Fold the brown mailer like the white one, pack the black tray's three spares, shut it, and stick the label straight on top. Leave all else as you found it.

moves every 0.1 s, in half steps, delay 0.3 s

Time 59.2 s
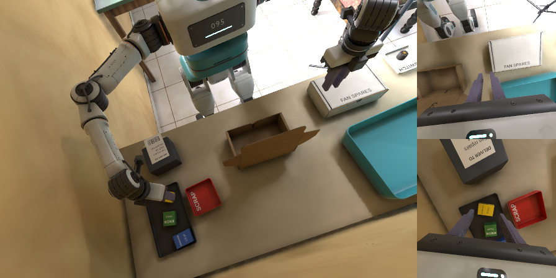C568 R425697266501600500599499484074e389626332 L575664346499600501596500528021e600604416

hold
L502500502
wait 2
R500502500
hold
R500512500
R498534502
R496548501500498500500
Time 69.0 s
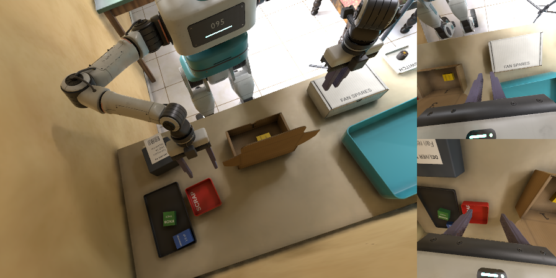C568 R464689283513592464595499532083e386620336 L575664346499600501596500528021e600604417

R473502397485498495500
R475502397483498495500
R473502399483500495500
R468510402487500495500
R467520408489500496500
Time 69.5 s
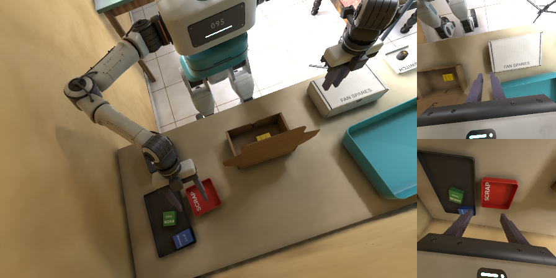C568 R455689255517586452594500533083e385624335 L576664346499600501596500528021e600604417

R467530428
R470532453496500499500
R481524474
R491512486
hold
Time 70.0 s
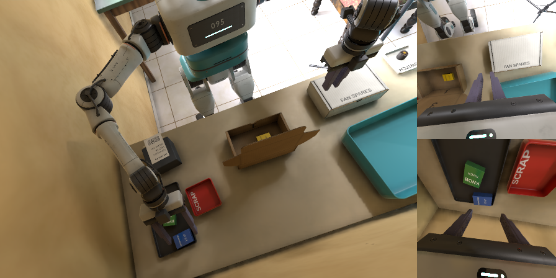C568 R446694230520580443594500534083e391631331 L576664346499600501596500528021e600604417

hold
R502500500
hold
R500506500500500500503
R504528503500496500500
